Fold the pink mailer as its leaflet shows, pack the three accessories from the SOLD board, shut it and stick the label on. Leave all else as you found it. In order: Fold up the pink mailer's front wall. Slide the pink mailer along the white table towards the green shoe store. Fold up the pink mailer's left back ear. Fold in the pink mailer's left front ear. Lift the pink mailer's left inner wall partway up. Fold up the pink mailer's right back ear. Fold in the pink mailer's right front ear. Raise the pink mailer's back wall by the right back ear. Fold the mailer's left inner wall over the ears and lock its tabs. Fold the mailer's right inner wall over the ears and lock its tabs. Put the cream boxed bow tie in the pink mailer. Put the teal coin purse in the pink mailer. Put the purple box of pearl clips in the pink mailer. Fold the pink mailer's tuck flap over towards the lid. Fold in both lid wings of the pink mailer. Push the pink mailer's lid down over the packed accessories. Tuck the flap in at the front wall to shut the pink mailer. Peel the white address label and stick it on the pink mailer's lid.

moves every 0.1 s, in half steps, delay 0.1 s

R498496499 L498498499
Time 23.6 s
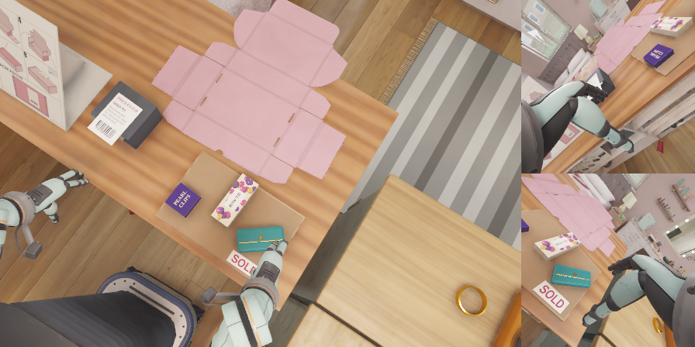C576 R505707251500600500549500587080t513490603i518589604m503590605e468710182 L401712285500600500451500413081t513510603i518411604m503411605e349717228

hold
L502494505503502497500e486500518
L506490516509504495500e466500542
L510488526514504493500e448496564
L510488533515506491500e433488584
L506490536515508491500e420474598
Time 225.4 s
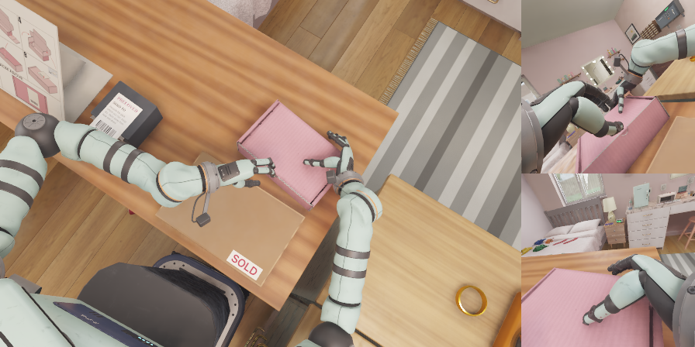C576 R538728321433556548564512576080t513491603i518588605m504589605e539721212 L504714299561579505429557459030t513482604i518439605m503439605e391692314

Rt492505500
Rt491506500
hold
R498498499 Lt500497500i500502500m500503500
R504480500t490506500 Li500501500m500501500
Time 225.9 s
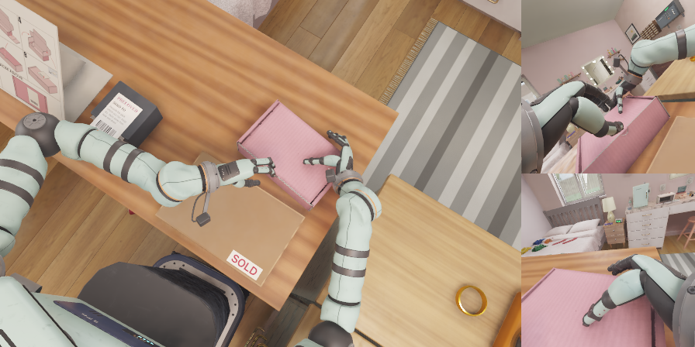C576 R537728322433557548565512575080t513490602i518588605m504589605e539721212 L504714299561579505429557459030t513482604i518439605m503439605e391692314

R514454497t496505502i500497501m500496500 Lt500493499i500504500m500503499
R527428492501498492500t504506503i500491501m500491500 Lt499500500i500499500m500501500
R535418489500498485500t507509502i500489500m500488500 Lt500496500i500502500m500502500
R532436501500496476500t505510500m500488500 Lt500502500i500499500m500499500
R525458518499492467500t502508499i500496498m500488500 Lt500497500i500503500m500501500
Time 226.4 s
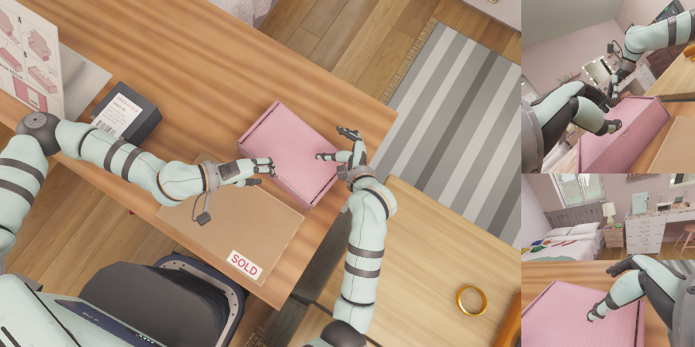C576 R543716321437561548565508576069t510498605i517579607m504581605e545714213 L504714299561579505429557459024t513478604i518441605m503442605e391692314

R522470525496492463500t501508499i500494499m500488500 Lt500502500i500500501
R520474524496494463500t500511500i500489500m500488500
R519476521497494466500t500513500i500488500m500488500
R514480517499494471500i500488500m500495500
R509484510500496480500t500503500i500495500m500496500 Li500500499m500499500
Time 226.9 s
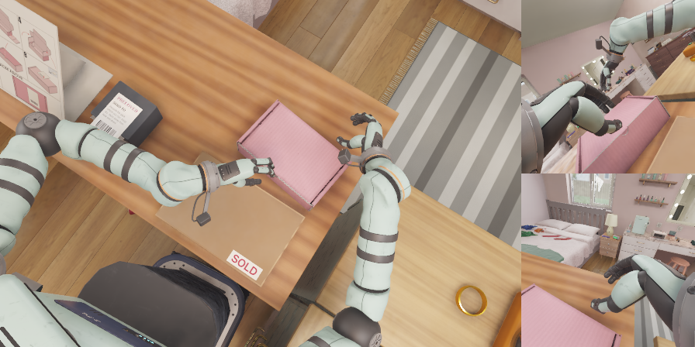C576 R552708327458581542558489581035t512515604i517565605m504561605e549703222 L504714299561579505429557459024t513479604i518442606m503443605e391692314

R504490506500500489500t500502500i500496500
R499494502500500496500t501500500
Rt501505499i500496499m500498499
Rt500501500i500499500m500499500
Rt500505499i500497499m500498499
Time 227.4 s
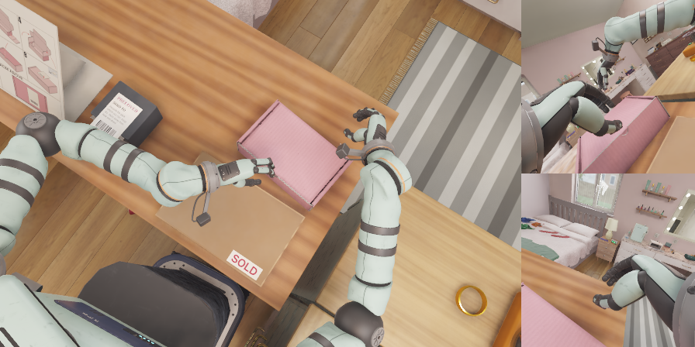C576 R553706329464584541556485581025t513520604i517558605m504558605e549702223 L504714299561579505429557459025t513479604i518442605m503442605e391692314

Rt500498500i500501500m500501500 B499501500
Rt500499500m500501500 B491503502
Ri500502501m500501501 B479507505
Rt500500501 B466512507
B456515509
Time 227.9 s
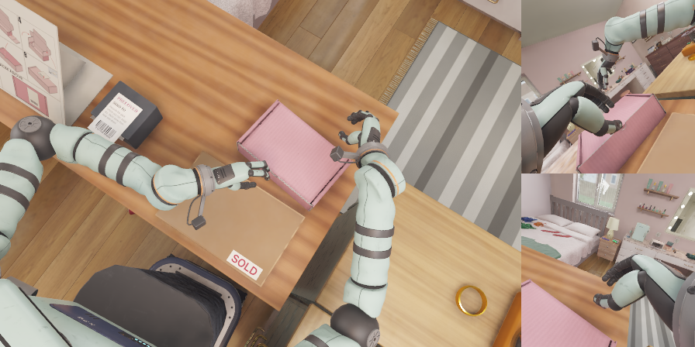C576 R548708326463584540555485582026t513520604i517559605m504559605e546702220 L499715296560580505429557458025t513479604i518442605m503442605e386693310

B448518511
B445519512
B445519512
B450517511
B458514509
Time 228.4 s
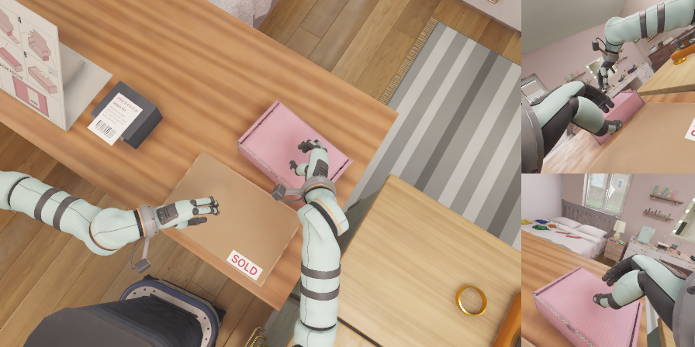C576 R519706308462584539552484584026t513520605i517559606m504559605e524702204 L472714276561579509431557456025t513479604i518442605m503442605e361693287

B469510507
B482506504
hold
R507504505
hold
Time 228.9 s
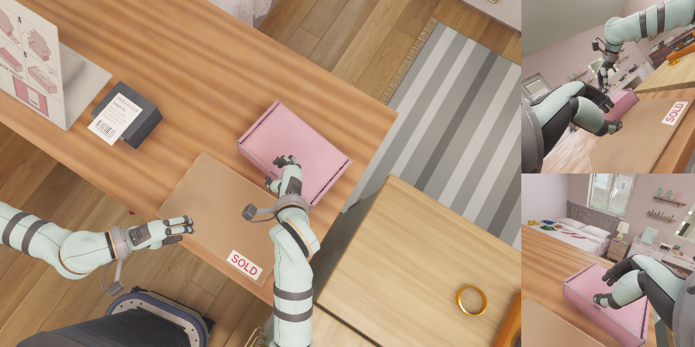C576 R510707301461584538550485585026t513520605i517559606m504559605e513702196 L463714268560579509432557454025t513479604i518442605m503442605e349692275

hold
hold
hold
hold
hold
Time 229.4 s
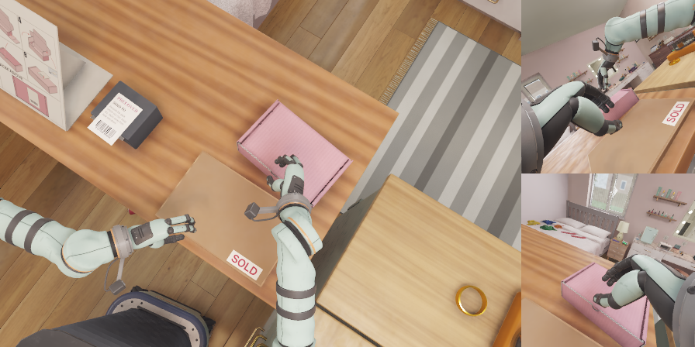C576 R510706301461584538550484585026t513520605i517559606m504559605e513702196 L462714268560579510432557455025t513479604i518442605m503442605e349693275

hold
hold
L465490524504492502500
L432486551505484502500
L419484561507482503500e429476502
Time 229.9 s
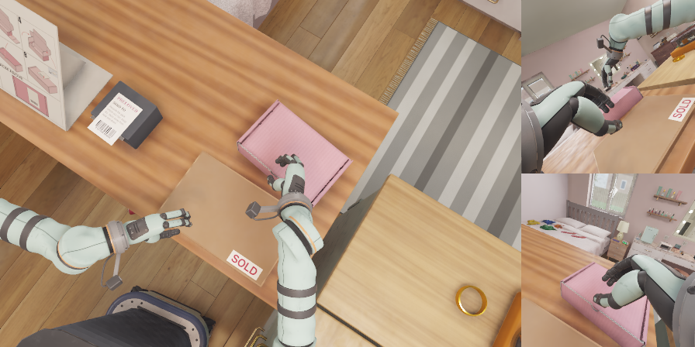C576 R510707301461584538550485585026t513520605i517559606m504559605e513702196 L458713273559580513433557453025t513479604i518442605m503442605e346692275

L420484563507482503500e433470499
L423486562507480505500e435474493
L425486561507480505500e439474491
L425486561507482503500e439474489
L423486560507482503500e443474486
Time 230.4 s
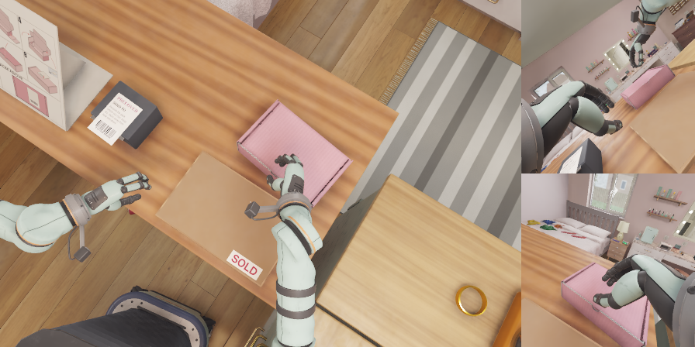C576 R510707301461584538550485585026t513520605i517559606m504559605e513702196 L434709293552580530441559444025t513479604i518442605m503442605e323683273

L423486562507480505500e446474483
L424484563508480506500e451474483
L425484561509482504500e453472482
L426486559507482503500
L431486557507482505500
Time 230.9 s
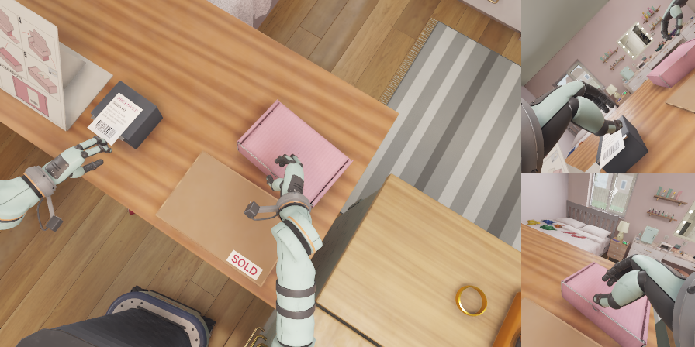C576 R510706301461584538550485585026t513520605i517559606m504559605e513702196 L415706310543579543448561439025t513479604i518442605m503442605e311677269

L440488548505484504500
L460490533504490502500
L478494516504494502500
hold
hold
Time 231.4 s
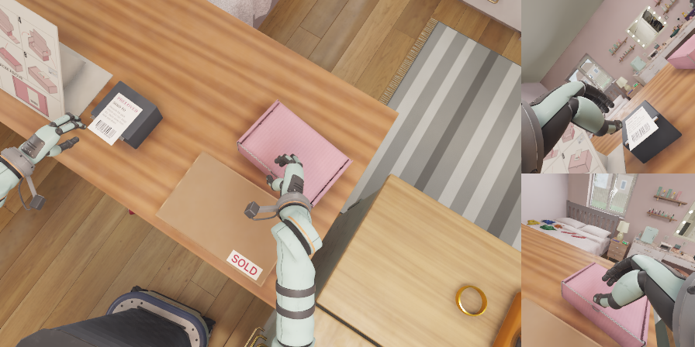C576 R510706301461584538550485585026t513520605i517559606m504559605e513702196 L403705320536579550453562437025t513479604i518442605m503442605e304673265

hold
hold
hold
L502496496
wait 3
L499528497510498491500
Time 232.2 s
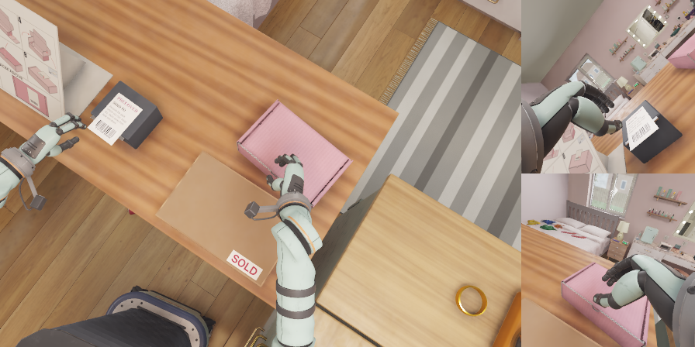C576 R510706301461584538550485585026t513520605i517559606m504559605e513702196 L403705320536579550453562437025t513479604i518442605m503442605e305673265

L500558496522498484500e502586486
L500568496528498482500e503598477
L500566496526498481500
L503562497525500483500
L507552503522500485500
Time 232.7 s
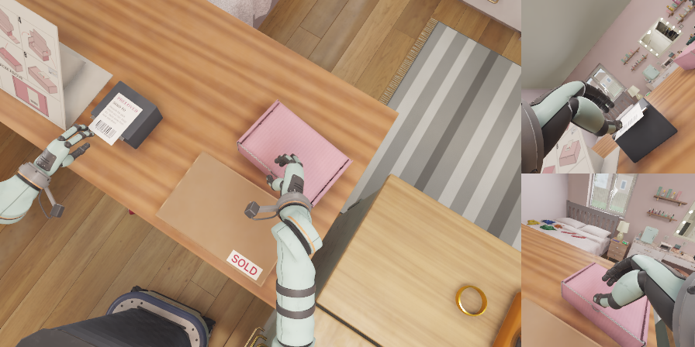C576 R510706301461584538550485585026t513520605i517559606m504559605e513702196 L404718320545563563463577448025t513479604i518442605m503442605e305693260

L514530513513500490500
L519510521
L519500526
L516498522
L510496513
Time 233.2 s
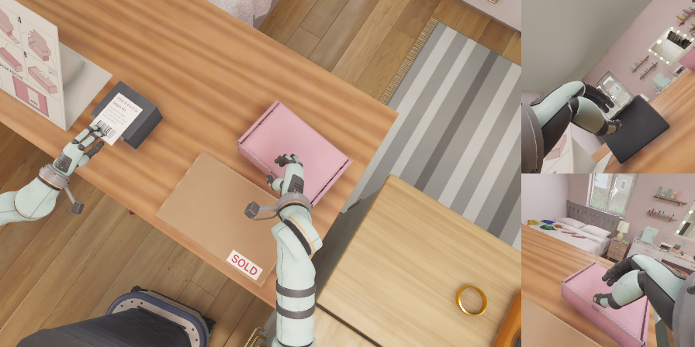C576 R510706301461584538550485585026t513520605i517559606m504559605e513702196 L408726325549553569469585456025t513479604i518442605m503442605e313706259

hold
hold
Lt500498500i500501500m500503500
Lt500496500i500504500m500505500
hold
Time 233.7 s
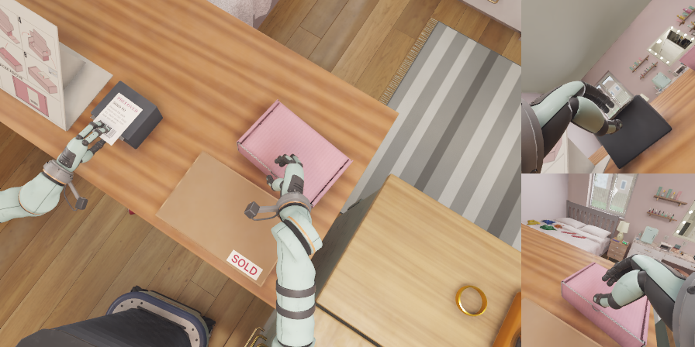C576 R510706301461584538550485585026t513520605i517559606m504559605e513702196 L409726327549553569469585456023t513479604i518442605m503443605e313706259

Lt500496500i500504500m500505500
Lt500497500i500504500m500505500
Lt500497500i500504500m500505500
Lt500497500i500504500m500505500
Lt500497500i500504500m500505500
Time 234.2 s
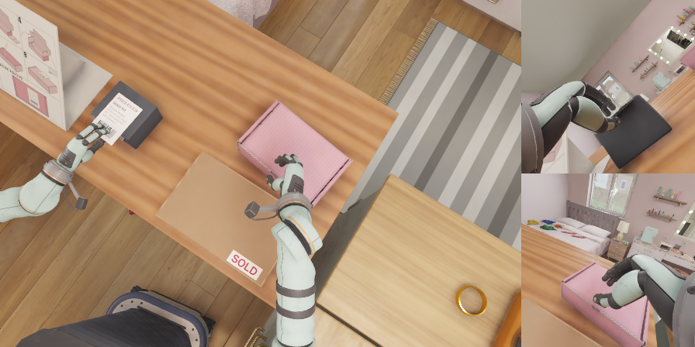C576 R510706301461584538550485585026t513520605i517559606m504559605e513702196 L409726327549553569469585456011t513473604i518448605m503450605e313706259

Lt500497500i500504500m500505500
Lt500496500i500504500m500505500
Lt500496500i500504500m500502500
Lt500496500i500504500m500500499
Lt500499500i500505500
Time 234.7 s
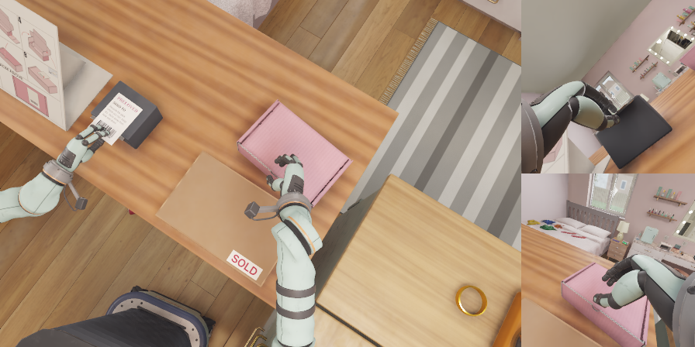C576 R510706301461584538550485585026t513520605i517559606m504559605e513702196 L409726326549553569469585456003t513470605i518454605m503454606e313706259

Lt500497499i500501499m500504498
Lt500495498i499502498
hold
hold
hold
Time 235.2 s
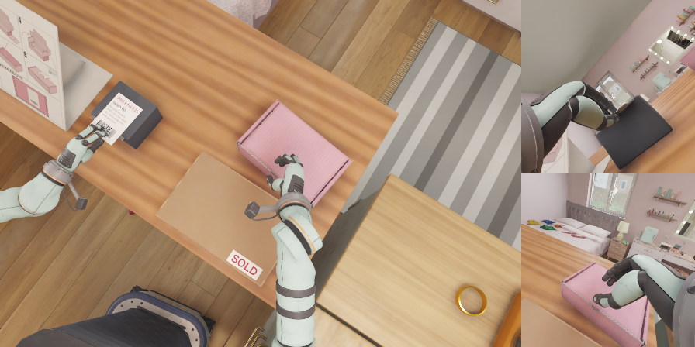C576 R510706301461584538550485585026t513520605i517559606m504559605e513702196 L409726326549553569469585457001t513469604i517455604m503455605e313706259

R500496496 L498490495
R501496494 L493478490
R499496493 L489468484e485480504
L487460479e483474504
L485454478t500499500i500502500e481474503
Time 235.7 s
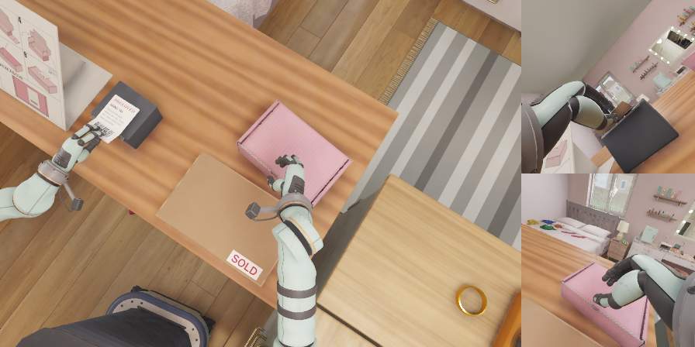C576 R510707301461584538550485585026t513520605i517559606m504559605e514703195 L408722325549554569469584456000t513466603i517456604m503457605e311703259

L486450481e481474503
L488444482e481468503
L489434480t500498499e481462505
L496430479t500497499e488462508
L511434479502498501500m500501500e504472515
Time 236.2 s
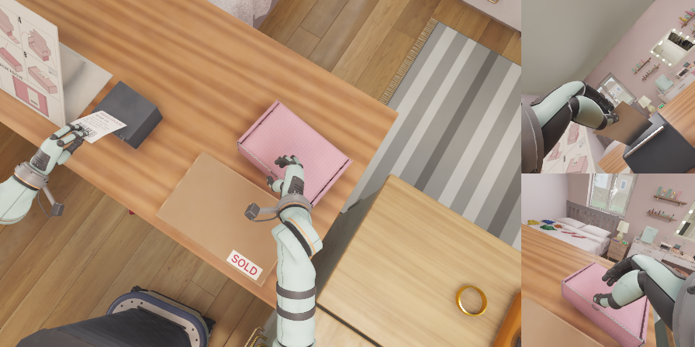C576 R510707301461584538550485585026t513520605i517559606m504559605e513702195 L404707319549554569469584456000t513467604i517456605m503457605e305694260

L548458484e542500529
L585486491500498500500e577530538
L601496494501496498500i500502499e596540535
L601500494e601534529
L591500492500498500500e593526521
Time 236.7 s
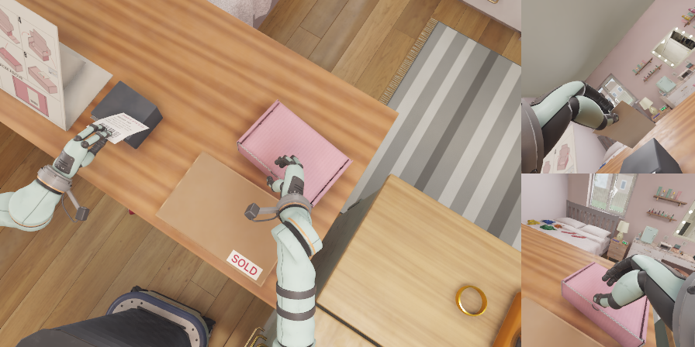C576 R510706301461584538550485585026t513520605i517559606m504559605e513702195 L426700317547553571471585456000t513467604i517456604m503457605e324698268

L578498492e583520515
L551498494500498500500e558512508
L527498494
L510496498
hold
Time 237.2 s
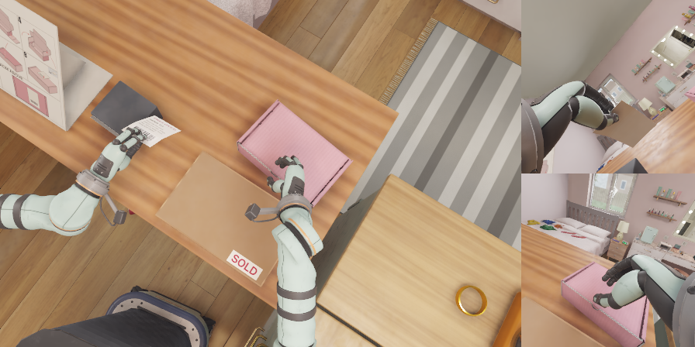C576 R510706300461584538550485585026t513520605i517559606m504559605e513702195 L439700316546553571471585455000t513467604i517456604m503457605e337701270

L498498499
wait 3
R499496497
R501496498 L496496498
hold
R499496497
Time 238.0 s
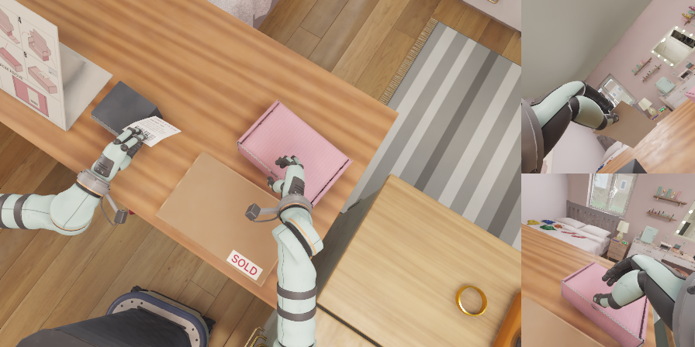C576 R510706300461584538550485585026t513520605i517559606m504559605e513702195 L439700316546553571471585455000t513467604i517456604m503457605e337701270

L498498499
hold
B504498496
B515493485
B529487471
B539481461
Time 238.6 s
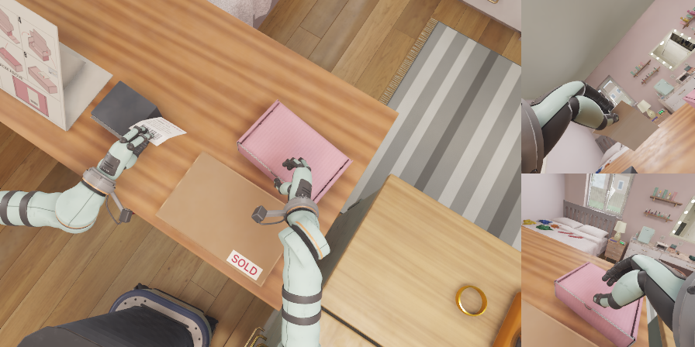C576 R520705299464584540554484582026t513520605i517559606m504559605e520702195 L449699318550552569470585457000t513467604i517456604m503457605e347701278

B543479457
B540481460
B530486470
B515493485
hold
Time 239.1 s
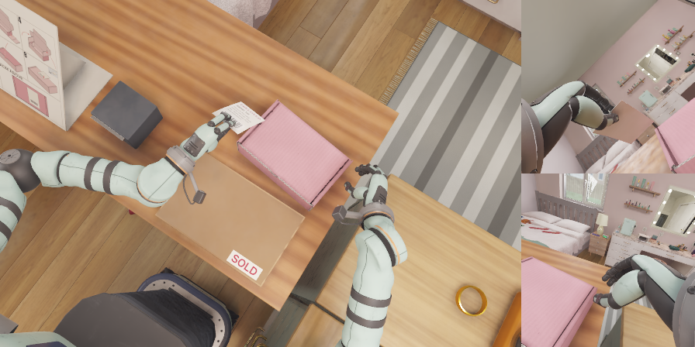C576 R554708297467584544564485575026t513520605i517559606m504559605e538702191 L487701325557554562463584461000t513467604i517456604m503457605e376701296

hold
hold
R507506505
hold
hold
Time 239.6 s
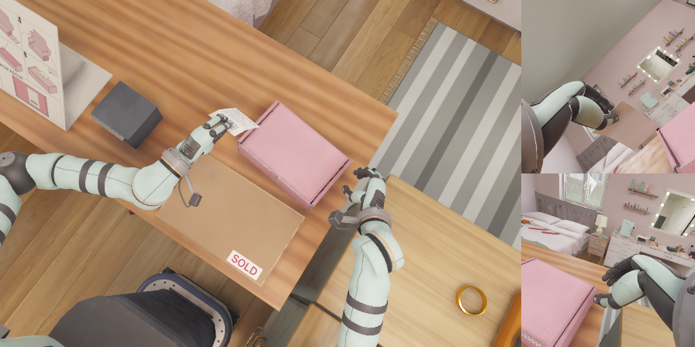C576 R552707296468584544564485575026t513520605i517559606m504559605e537702192 L484701324557553562464585461000t513467604i517456604m503457605e376701296

hold
hold
hold
L544498489500498500500
R502498501 L593502482e600508487
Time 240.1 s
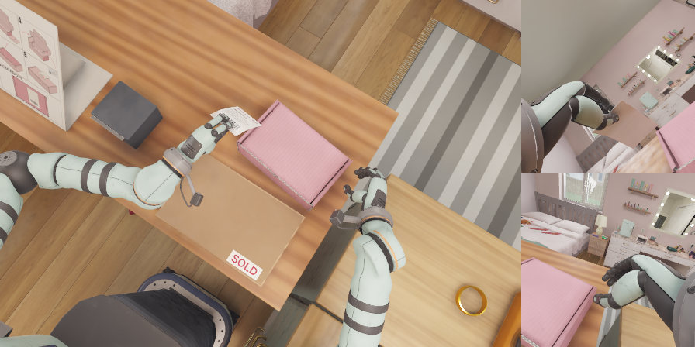C576 R551706296468584544564484575026t513520605i517559606m504559605e537702192 L488700323557553563465585461000t513467604i517456604m503457605e380702295

L611502476500498500500t499498500e614500480
L609500476500496500500e612496473
L596498475e604490467
R495494498 L582496477500498500500e589486467
L555494485
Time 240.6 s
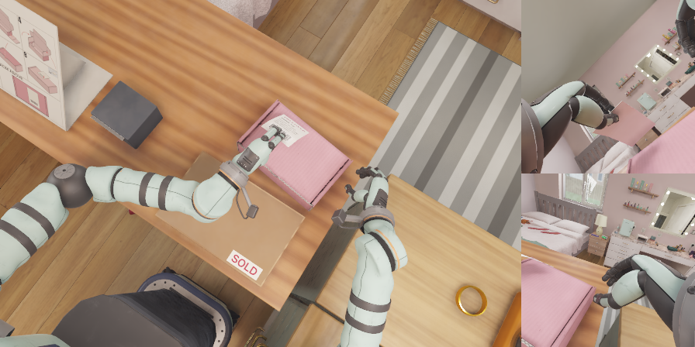C576 R552706296468584544564485575026t513520605i517559606m504559605e537702192 L516701317555553564465585460000t512467604i517456604m503457605e409700287

L528496491
L511496496
hold
hold
hold
L498520495502500501500
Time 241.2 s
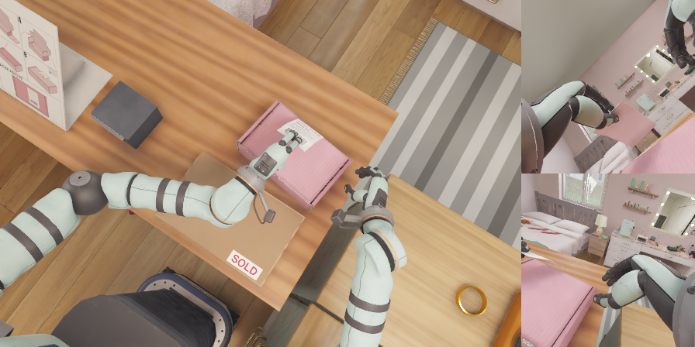C576 R552706296468584544564485575026t513520605i517559606m504559605e537702192 L520701316555553564465585459000t512467604i517456604m503457605e413700285

L497544492504502502500
L490546487
R491500505 L484540482
R468514532 L482536481e491518492
R443528560 L484534482e492516494
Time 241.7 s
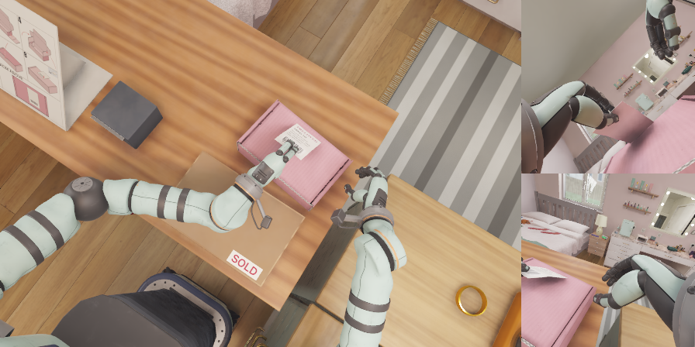C576 R551707298468584544564485575026t513520605i517559606m504559605e536703194 L519713313555553564464585461000t512467604i517456604m503457605e410706283

R433536573 L484532486e492516492
R432538575 L487530490
R436534566 L491526492t500497499m501502500
R438534556 L493524490
R446532544 L496512494
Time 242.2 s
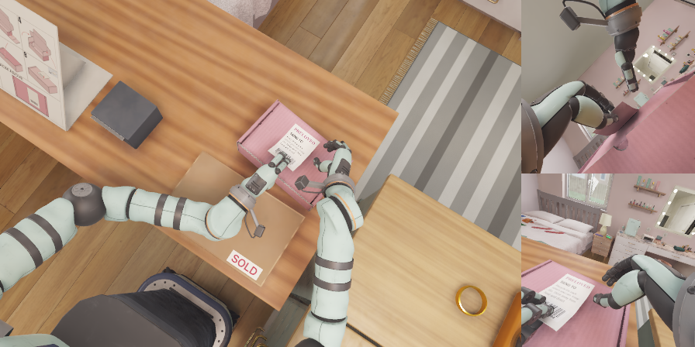C576 R534718317468584544564485575026t513520605i517559606m504559605e524705210 L516722310555553564464585461000t512467604i517456604m503457606e409710280

R456530531
R473526517 L496498498
R489520504
R496510498
hold
